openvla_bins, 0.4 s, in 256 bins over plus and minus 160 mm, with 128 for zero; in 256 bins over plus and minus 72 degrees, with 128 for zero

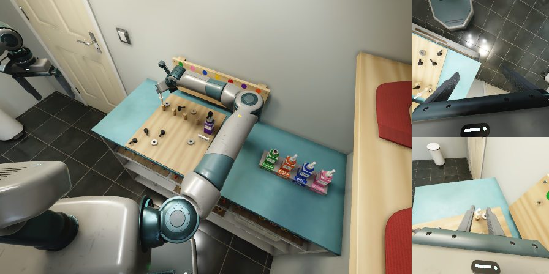R -246 -266 1017, -50 -1 87, 74 -54 41, 34. L -659 -179 804, -4 57 82, -99 7 -9, 128. Base. Camera 894, 4 -56 -82

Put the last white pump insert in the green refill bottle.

125 130 134 128 128 127 67 128 128 128 128 128 128 255 128 128 128
